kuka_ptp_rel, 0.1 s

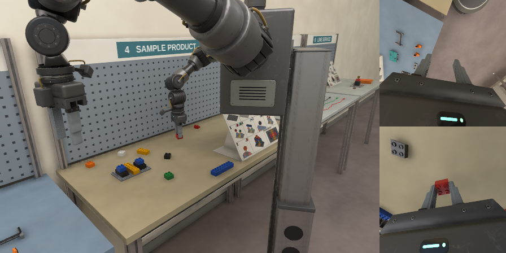R joints 78 54 -114 105 -59 -15 -78, 421 -390 83, 0 0 -100, 59 -81 0, 31. L joints 137 55 -136 117 -74 20 -146, 440 420 380, 0 0 -100, -93 36 0, 54. Torso joints 930. Base. Camera 53 870 575, 22 -92 -32, -97 -23 -3

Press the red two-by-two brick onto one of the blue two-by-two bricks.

R: PTP_REL {A1 0.21, A2 -3.81, A3 0.79, A4 -1.08, A5 -1.27, A6 0.49, A7 1.07}
R: GRIP(0.1)
